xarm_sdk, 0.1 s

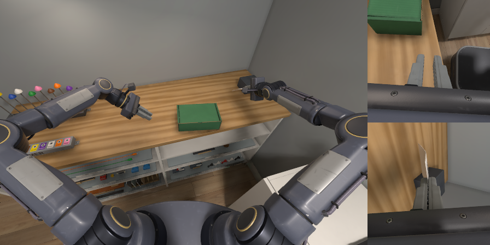R 721 -356 169, 82 9 -56, 55 11 83, 0. L 518 166 160, 1 -70 -72, -100 -2 0, 14. Base. Head 0 50. Camera 50 0 673, 64 0 -77, 0 -100 0
right.set_servo_cartesian([721.3, -355.9, 169.4, 124.1, 2.6, 97.7])
right.set_gripper_position(2)
left.set_servo_cartesian([518.1, 166.2, 159.8, 179.8, -44.1, -88.7])
left.set_gripper_position(108)
base.move(0.0, 0.0, 0.0)
head.move(0.1, 50.1)

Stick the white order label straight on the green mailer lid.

right.set_servo_cartesian([701.5, -310.0, 168.6, 124.6, 2.5, 96.8])
right.set_gripper_position(1)
left.set_servo_cartesian([541.1, 142.8, 158.3, 179.8, -42.1, -87.7])
base.move(0.1, -0.2, 0.0)
